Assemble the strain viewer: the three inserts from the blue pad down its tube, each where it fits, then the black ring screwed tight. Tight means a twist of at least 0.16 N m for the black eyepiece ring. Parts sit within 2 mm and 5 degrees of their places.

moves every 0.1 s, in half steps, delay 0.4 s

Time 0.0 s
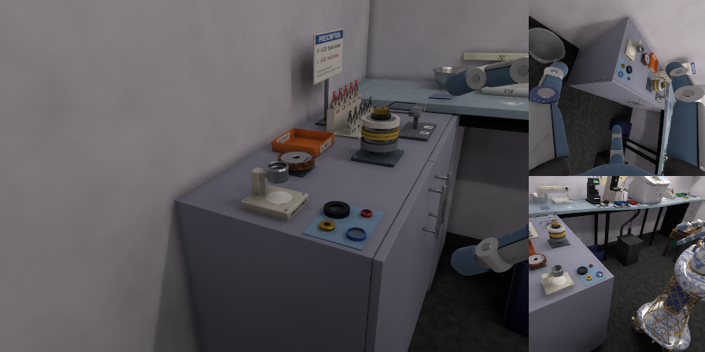C524 R547531319463559572560456567142t500418647i571541647m429541647e646471251

hold
B502497497
B507488491
B514476482
B521465473
B526456466
B529450462
B530446459
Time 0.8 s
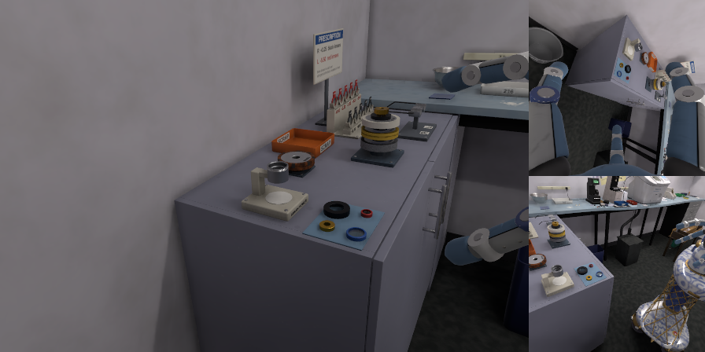C524 R548530323464559573561456566142t500418647i571541647m429541647e645471253

B530447460
B529450462
B525457467
B521465472
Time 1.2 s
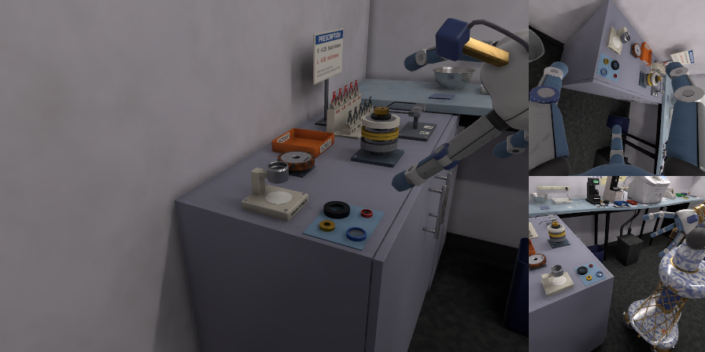C524 R549531354472559576568456559142t500418647i571541647m429541647e639471272

B515475481
B508487490
hold
hold
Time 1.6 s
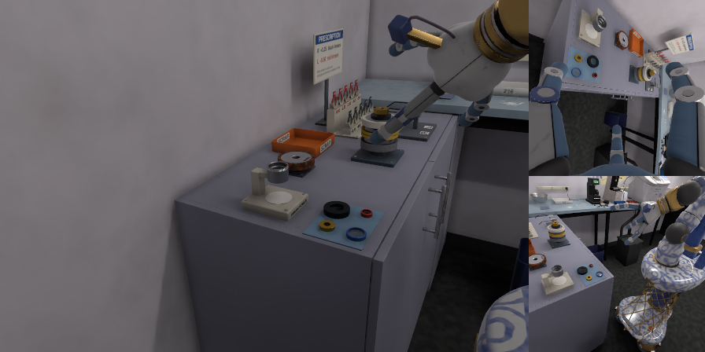C524 R554531385480559578574456552142t500418647i571541647m429541647e634471295

hold
hold
hold
hold
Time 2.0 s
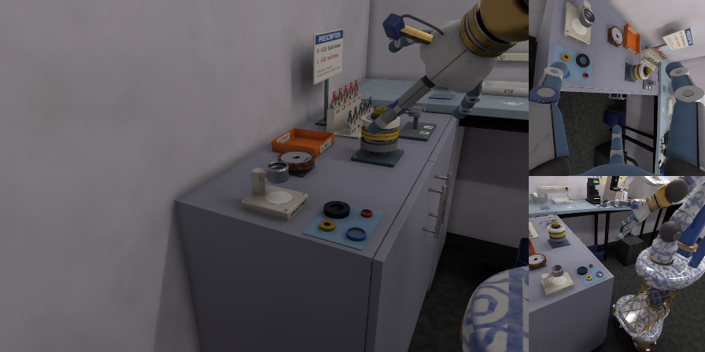C524 R556531392482559579575456549142t500418647i571541647m429541647e633471302

hold
hold
hold
hold
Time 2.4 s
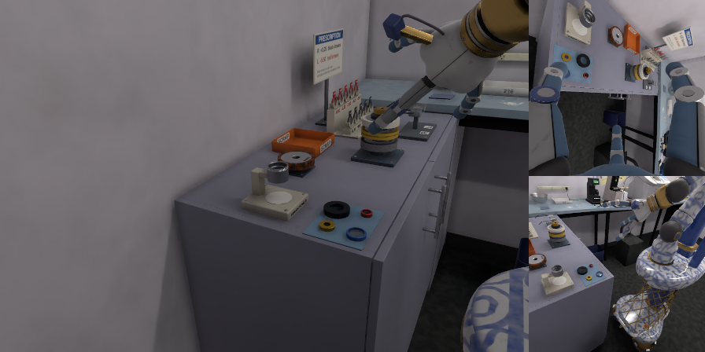C524 R555531392483559579575456549142t500418647i571541647m429541647e633471302

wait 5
R494508506494500501500t500503500i497499500m503499500
R485518512486500503500t500509500i493496500m507496500
R475534522477500507500t500512500i490494500m510494500
R467548527470500510500t500510500i491494500m509494500
R462562531468498510500t500507500i491495500m509495500
R464572532466498509500t500505500i491495500m509495500
R465580530469500509500t500505500i491495500m509495500
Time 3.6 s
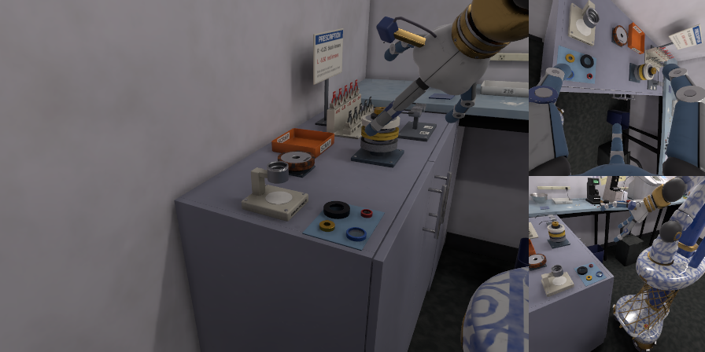C524 R553534394481564575576461552135t500425647i565538647m435538647e631469304

R466586528470500510500t500506500i491495500m509495500
R470590526473500509500t500507500i492495500m508495500
R474590524476498509500t500508500i497498500m503498500
R477580518481498507500t500508500i497498500m503498500
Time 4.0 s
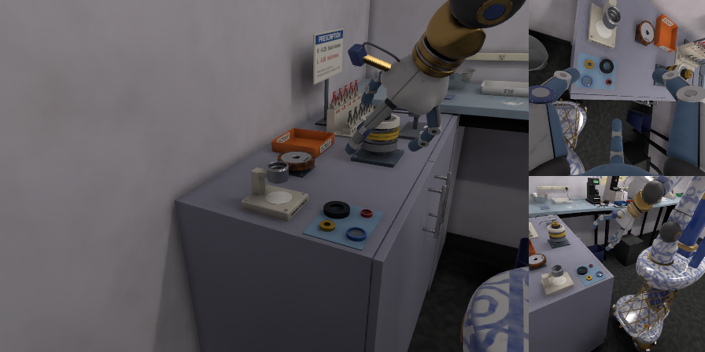C524 R546548400477579557578480560110t500435647i554531647m446531647e620463318

R484562514488500504500t500499500i497498500m503498500
R490542508492500502500t500507500i484491498m516491498
R495526504494500501500t500501500i499500500m501500500
R497512501t500504500i503502500m497502500
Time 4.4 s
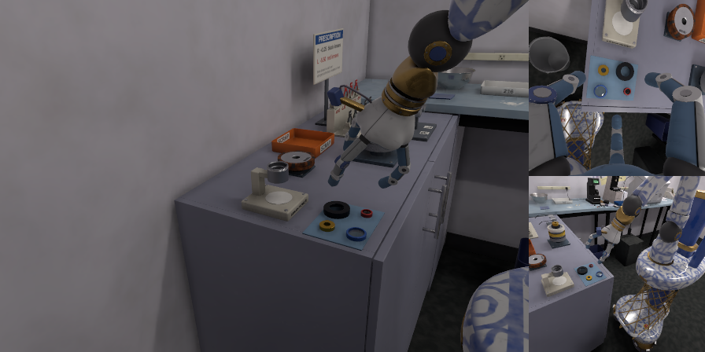C524 R539568406472587541578496562092t500444647i546526647m454526647e603461334

R498506499499500502500
hold
hold
R500500500
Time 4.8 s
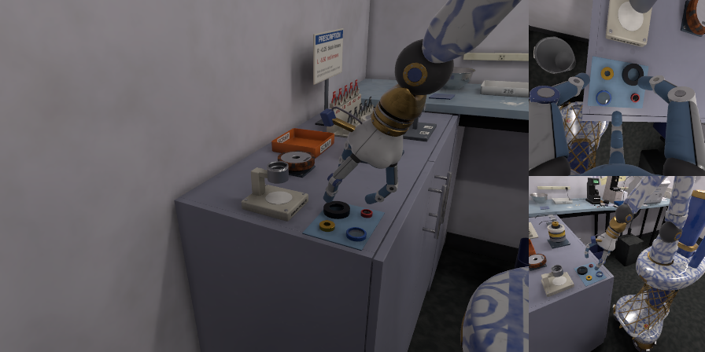C524 R537576407471588537578500562079t500448647i539523647m461523647e594462343

hold
hold
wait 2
R508506510494500494500t500505500i495497500m505497500
R518516521487500490500t500511495i490494494m510494494
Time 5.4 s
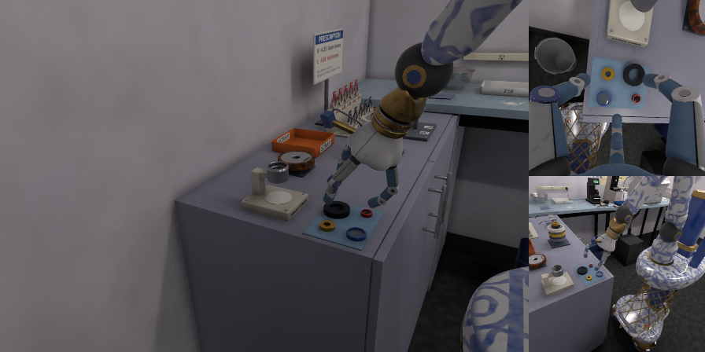C524 R537577407470588536578501562085t500449647i543525647m457525647e594462343

R527528533479500485500t500512492i490494492m510494492
R533534542473498479500t500511489i490494488m510494488
R537538547471498475500t500512490i490494491m510494491
R536542544473500476500i491495494m509495494
R530542535475502480500t500506497i497498498m503498498
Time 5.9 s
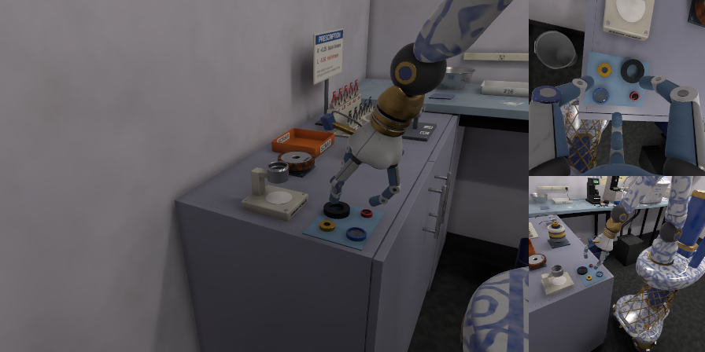C524 R540579410475592531579501562068t500458644i536521644m464521644e592463346

R522540525480500483500i497498499m503498499
R512532515487500487500t500502500i499500500m501500500
R505522508491500492500t500497503i492496497m508496497
R502512501496500495500t500500501i499499500m501499500
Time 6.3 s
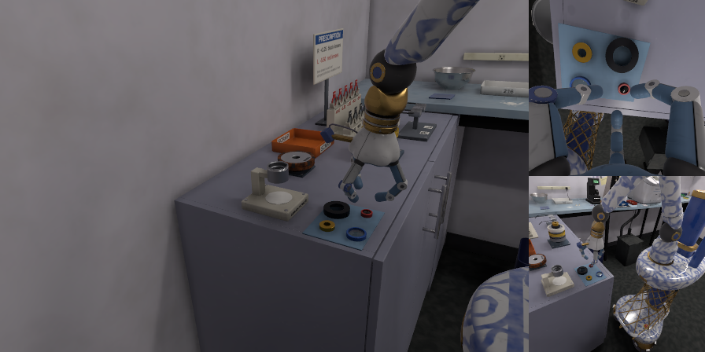C524 R548588419491599510578501562041t500471633i524514633m476514633e586468361

R500506500t500502499
hold
R500500500500500500500
hold
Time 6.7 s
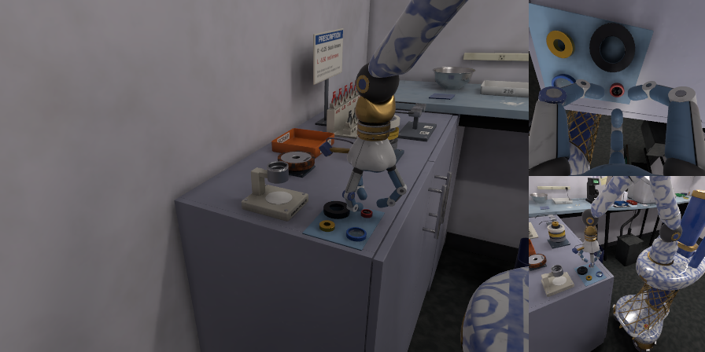C524 R551595421499600500578500562034t500472635i520512632m480512632e580474371

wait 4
R500502500
R500506500
R501510498
R501512498
R500512500
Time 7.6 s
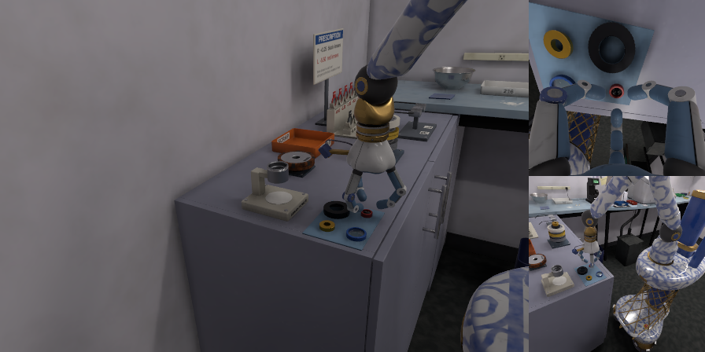C524 R551595421500600500578500562035t500474633i522512633m478512633e580475371

R500510500
R500510500
R500510500
R500510500
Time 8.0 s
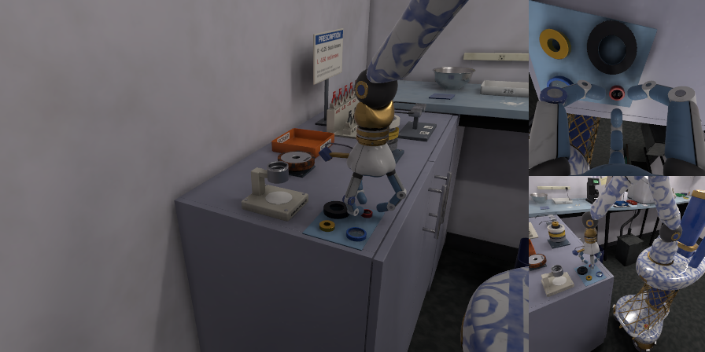C524 R551597421500600500578500562035t500474633i522512633m478512633e579476372

R500510500
R500512500
R500512500
R500498500
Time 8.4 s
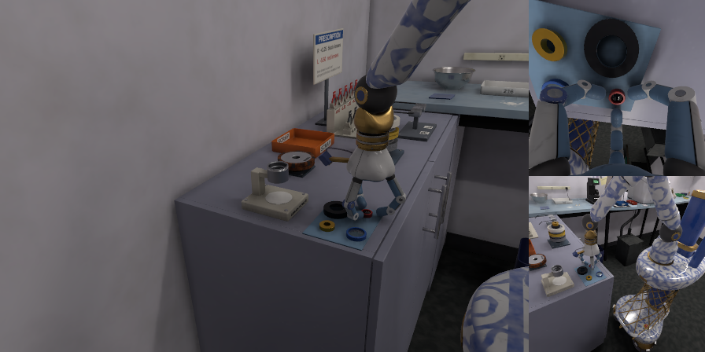C524 R551600421500600500578500562035t500474633i522512633m478512633e578477373

hold
hold
hold
R500500500
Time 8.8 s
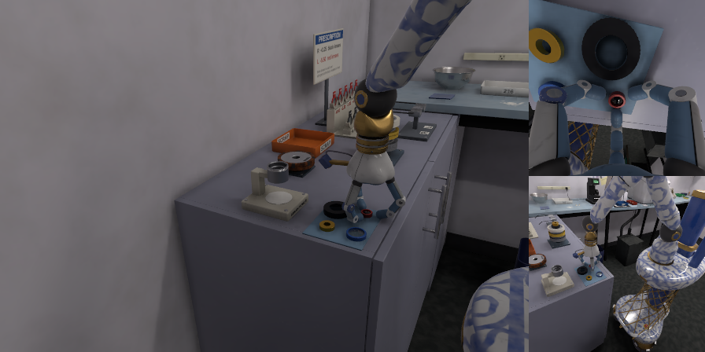C524 R551601421500600500578500562035t500474632i522512632m478512632e578477374

hold
R500502500t500505500i496498500m504498500
R500504500
Rt500504500i496498500m504498500
R500504500t500503500i496498500m504498500
Rt500503500i496498500m504498500
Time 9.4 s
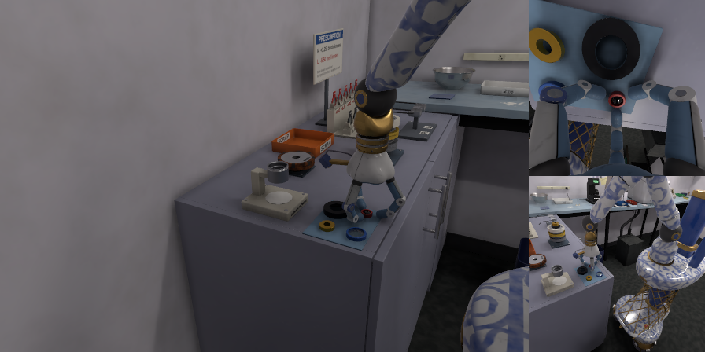C524 R551601421500600500578500562035t500475633i522512632m478512633e578477374

Rt500503500i496498500m504498500
Rt500503500i496498500m504498500
Rt500499500i500500501m500500501
Rt500505497i492496495m508496495
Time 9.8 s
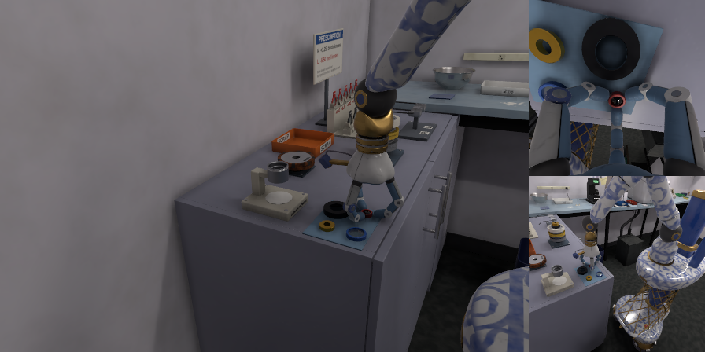C524 R551601421500600500578500562026t500479632i518510632m482510632e578477374

Rt500511492i485491488m515491488
R501504498t500515489i480489483m520489483
R500492500t500514491i481489485m518490485
R497474501m518490486
R486450503
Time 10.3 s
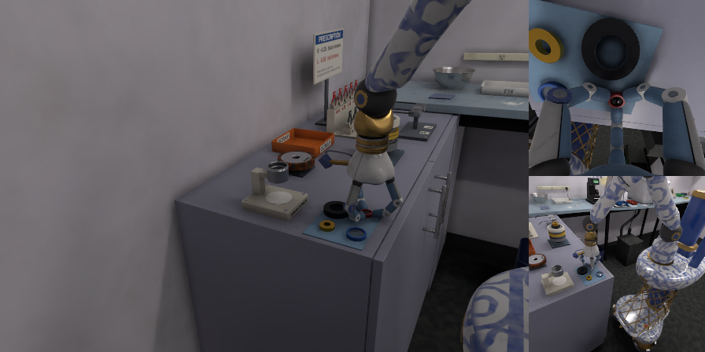C524 R551601421500600500578500562019t500482632i515509631m485508632e578477374

R470432510i482489486
R454424514
R443424516
R435430518
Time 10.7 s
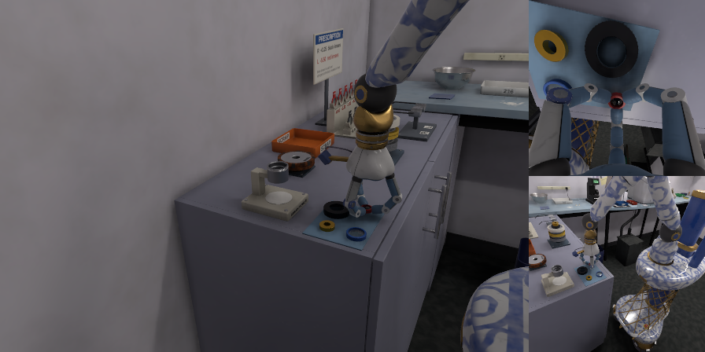C524 R550597421500600500578500562017t500483631i514509630m486508631e578476373

R425440522
R417456524
R411468525
R417480524
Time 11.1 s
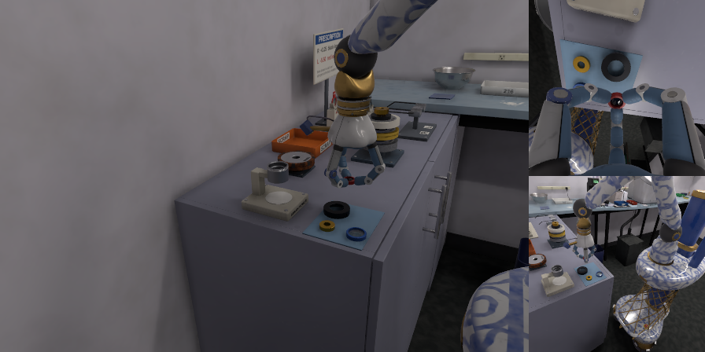C524 R540581424500600500578500562017t500483631i514509630m486508631e578474368

R431492520
R449498513
R469500509
R483502504
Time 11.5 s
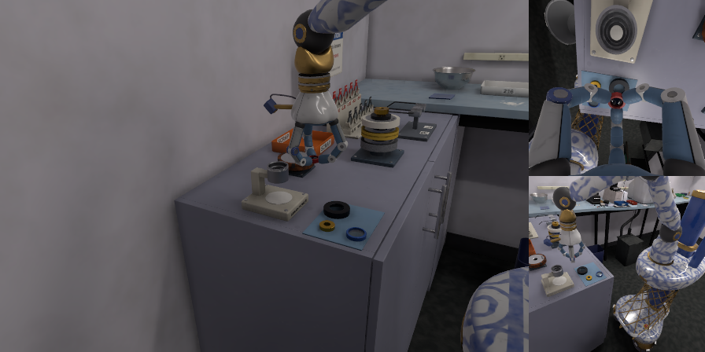C524 R522572430500600500578500562017t500483631i514509630m486508631e571478370

R491500504
R494500501
hold
hold
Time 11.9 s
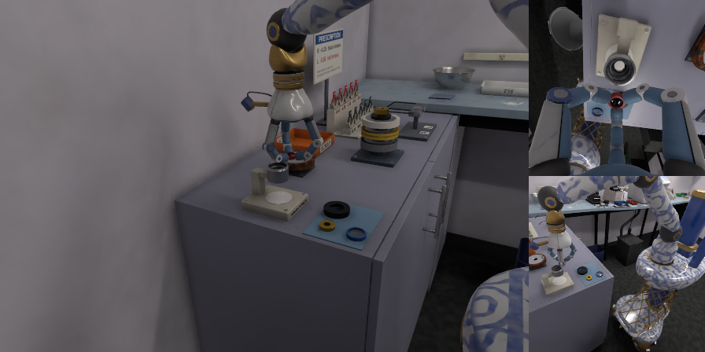C524 R512571432500600500578500562017t500483631i514509630m486508631e564485374

hold
hold
hold
hold
hold
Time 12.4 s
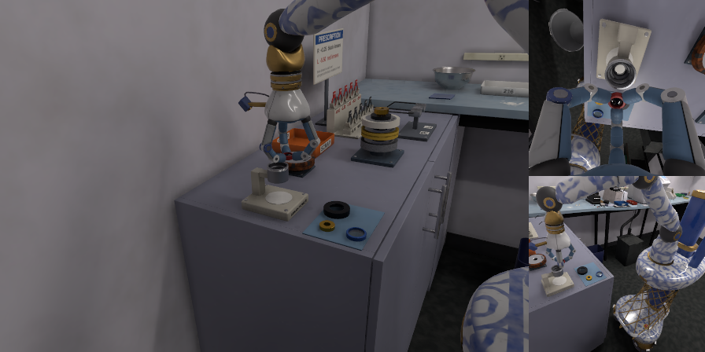C524 R511572432500600500578500562017t500483631i514509630m486508631e563485374

R490502508495500504500
R480504513491500511500
R475508517489500514500
R477510514489500514500
R482512510491500511500
R492512505496500507500i483488487
R499510502498500503500
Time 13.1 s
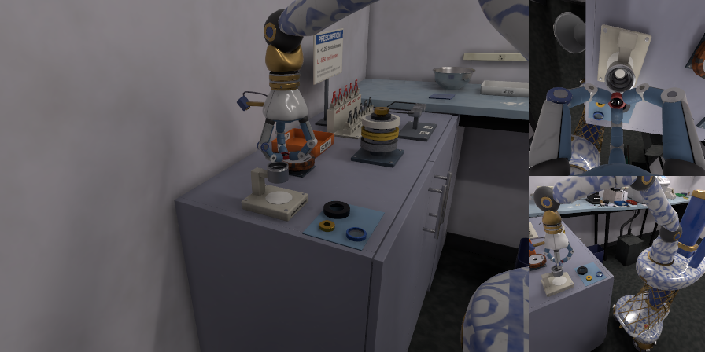C524 R509572434496600497578505562017t500483631i514509630m486508631e563488377

R500504500498502503500t500510494i486491490m514492490
R500502500t500504498i495497497m505497497
R500500500500500500500t500499500i499500500m499500500
Rt500499500i500501500
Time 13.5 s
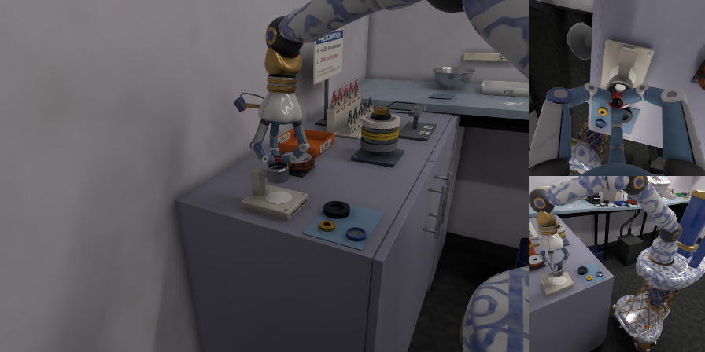C524 R505575436489599491577514562017t500483631i515508630m486508631e563492382

R500500500t500498499i501501499m499501499
Rt500498499i501501499m499501499
Rt500494501i505502500m495503500
Rt500492501i508505501m491505501
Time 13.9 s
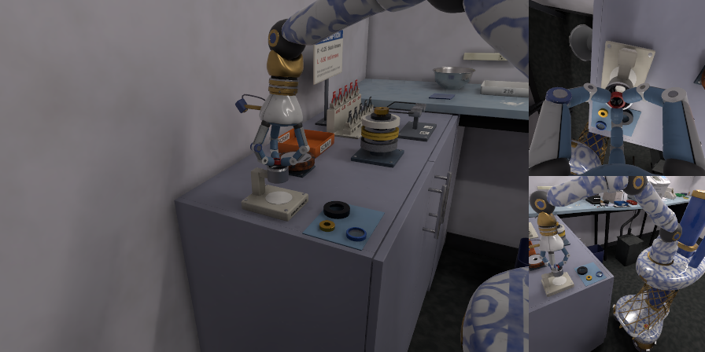C524 R505575436488599490578516561020t500482631i516509631m485508631e563492382

Rt500494501i507504501
Ri504502501
Rt500499501m498501501
hold
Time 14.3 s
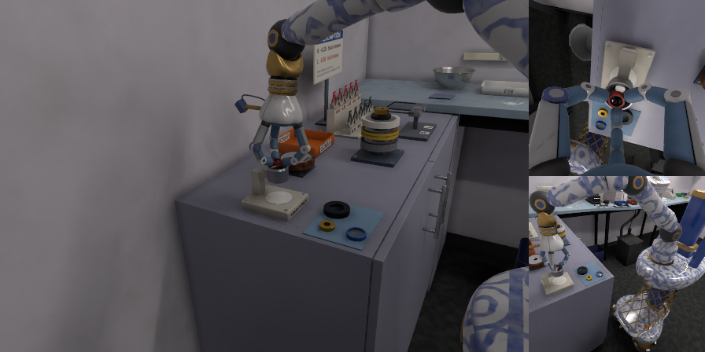C524 R505575436488599490578516561024t500479631i517510631m484509631e563492382

hold
hold
R500482500t500495501i505503502m496503502
R501468498500498500500t500492506i510506509m491505509
R503468495503492499500t500487513i513508514m487508514
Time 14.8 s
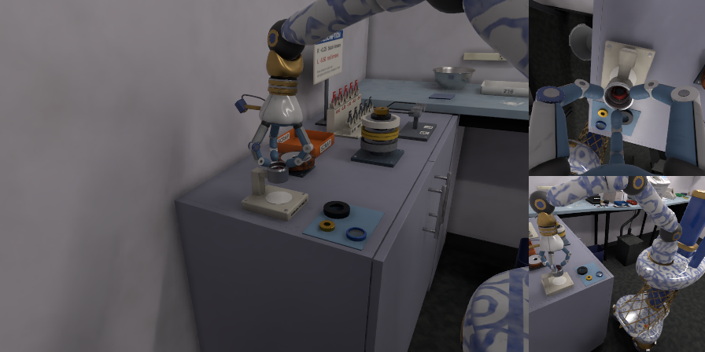C524 R505575436488599490578516561041t500472633i524514632m475514632e563492382

R506478494503488499500t500487511i511507511m488507510
R506488494504486498500i507504505m493504505
R506496494502484497500t500495502
R505500492502482497500t500499500
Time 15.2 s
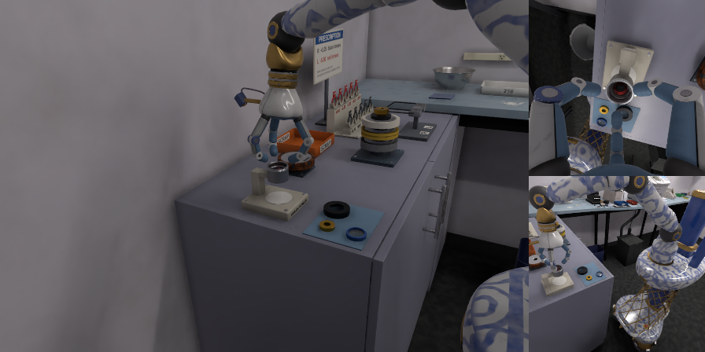C524 R505571436488599490577515562056t500465637i531518638m469518639e564491381

R507500493504484498500t500499500
R508500491504484498500t500499500
R507500493504484498500
R505500492504484498500
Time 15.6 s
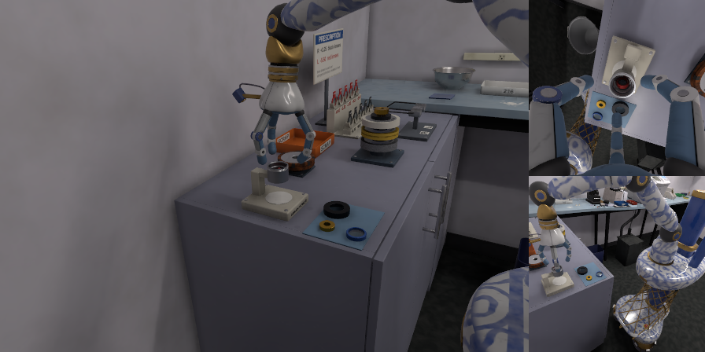C524 R506569434491599491569513571077t500454647i540523646m459524647e564489380

R505498492504484498500
R507500493504484498500
R507500493504484498500
R505498492504484498500e508494498
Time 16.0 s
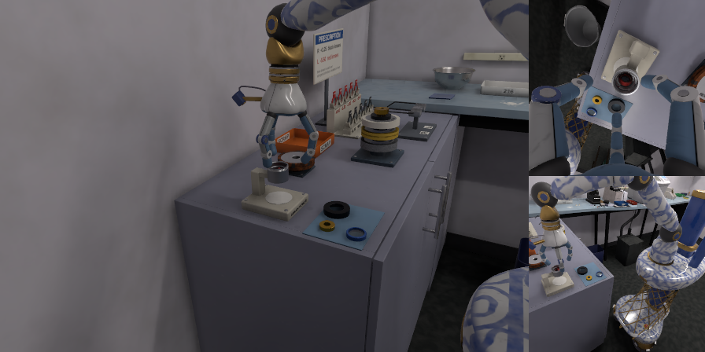C524 R508569433493600493560509579078t500453647i541523646m459524647e565487378

R505498492504482498500e508494498
R507500493502484497500
R507500493502484497500
R507500493504484498500
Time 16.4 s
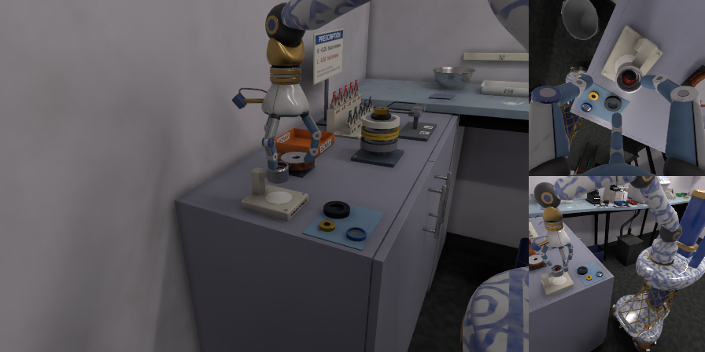C524 R509569431496600496550506586078t500453647i541524646m459524647e566486377

R507500493504484498500
R505506492504486498500
R504514493503490499500
R502520497
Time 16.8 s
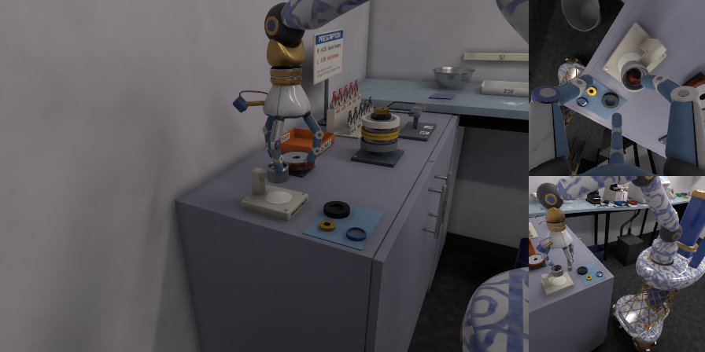C524 R511569429499600497539503592078t500453647i541523646m459524647e567484376

R503524499500498500500
R503522499
R506516499
R507508497
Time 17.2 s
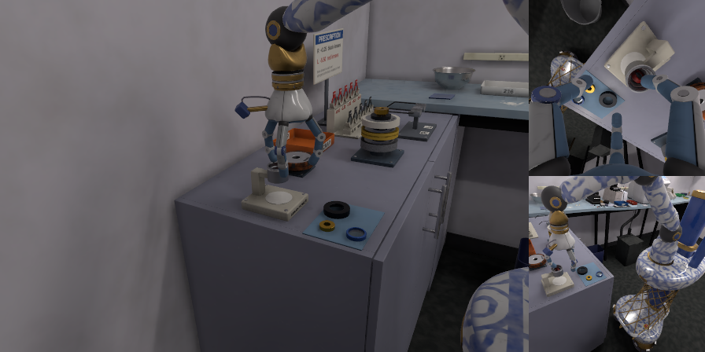C524 R512571428500600500531500595078t500453647i541523646m459524647e568483374

R508504495
R509504496
R509504496
R509504496i497499501
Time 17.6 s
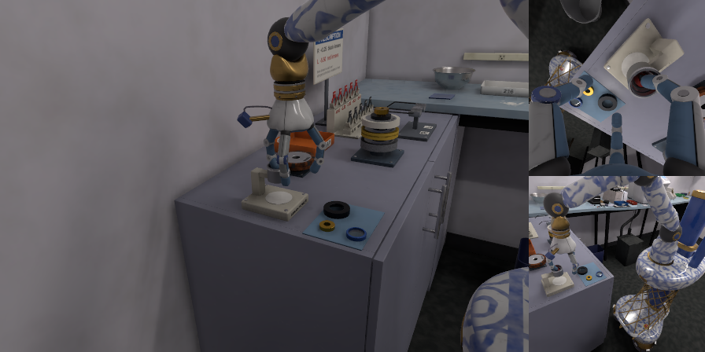C524 R512575428500600500530500595078t500453647i541524646m459524647e567484375

R511504497
R511504497i494499501
R509504496i491499500
R509500496i489499500
